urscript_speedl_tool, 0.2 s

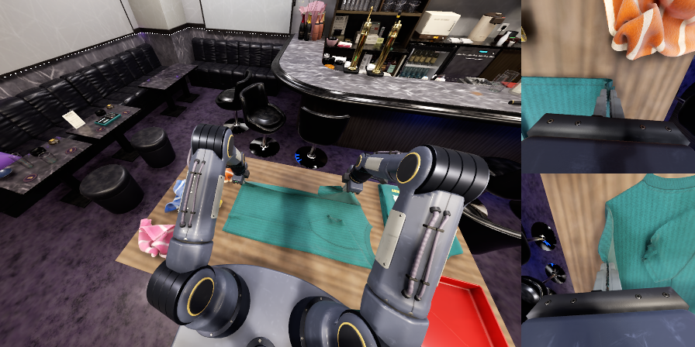R 395 662 467, 5 98 22, -24 22 -94, 2. L -98 759 587, 6 97 22, 24 -22 94, 5. Base. Camera 818, 0 76 64, 100 0 0

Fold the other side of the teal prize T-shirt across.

speedl(in_tool([0.000, -0.068, 0.010, 0.00, 0.00, 0.00]), a=5) # right
rq_move(255) # right
speedl(in_tool([0.001, 0.064, 0.015, 0.00, 0.00, 0.00]), a=5) # left
rq_move(240) # left
set_base([-0.074, 0.000, 0.00])
